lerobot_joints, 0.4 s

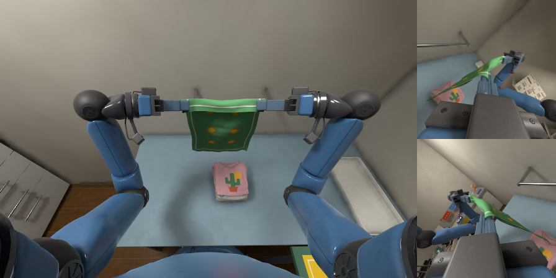R joints 23 32 129 91 -105 19, 474 -150 548, 28 93 -24, 71 -37 -60, 2. L joints 10 30 134 80 -101 22, 473 69 548, 29 -93 -23, -71 -37 60, 2. Torso joints 737. Base. Head 0 52. Camera 106 0 856, 62 0 -78, 0 -100 0
{"right_j1.pos": 23.2, "right_j2.pos": 32.1, "right_j3.pos": 129.5, "right_j4.pos": 91.4, "right_j5.pos": -105.3, "right_j6.pos": 18.8, "right_grip.pos": 2, "left_j1.pos": 10.4, "left_j2.pos": 29.8, "left_j3.pos": 134.4, "left_j4.pos": 79.8, "left_j5.pos": -101.2, "left_j6.pos": 21.9, "left_grip.pos": 2, "t1.pos": 737.0, "forward.pos": 0.0, "left.pos": 0.0, "turn_left.pos": 0.0, "pan.pos": 0.0, "tilt.pos": 51.6}

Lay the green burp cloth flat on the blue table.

{"right_j1.pos": 23.1, "right_j2.pos": 32.1, "right_j3.pos": 129.5, "right_j4.pos": 91.4, "right_j5.pos": -105.3, "right_j6.pos": 18.8, "right_grip.pos": 0, "left_j1.pos": 10.5, "left_j2.pos": 29.8, "left_j3.pos": 134.4, "left_j4.pos": 80.0, "left_j5.pos": -101.2, "left_j6.pos": 21.8, "left_grip.pos": 0, "t1.pos": 737.0, "forward.pos": -28.8, "left.pos": 86.7, "turn_left.pos": 0.0, "pan.pos": 0.0, "tilt.pos": 51.8}
